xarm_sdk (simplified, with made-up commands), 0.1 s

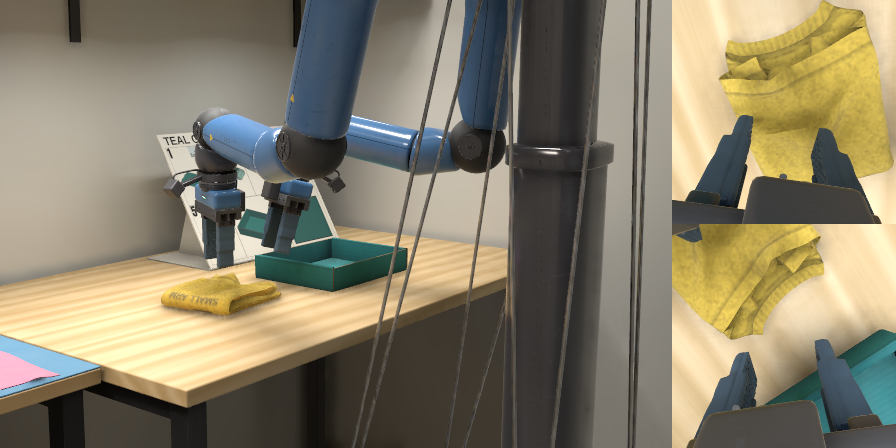R 444 -104 86, 14 22 -97, 86 -51 1, 49. L 487 8 78, 5 -6 -100, -88 47 -7, 49. Base. Camera -564 1299 414, 52 -84 -17, -85 -53 0
right.set_servo_cartesian([443.6, -104.4, 85.7, 179.7, -14.9, 59.2])
right.set_gripper_position(441)
left.set_servo_cartesian([487.3, 8.3, 78.0, -175.9, -1.6, -118.4])
left.set_gripper_position(441)
base.move(0.0, 0.0, 0.0)

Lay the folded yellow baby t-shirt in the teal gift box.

right.set_servo_cartesian([438.0, -96.2, 84.5, 182.0, -15.9, 50.4])
right.set_gripper_position(468)
left.set_servo_cartesian([492.8, 4.7, 77.2, -177.3, 0.1, -126.8])
left.set_gripper_position(468)
base.move(0.1, 0.1, 0.0)
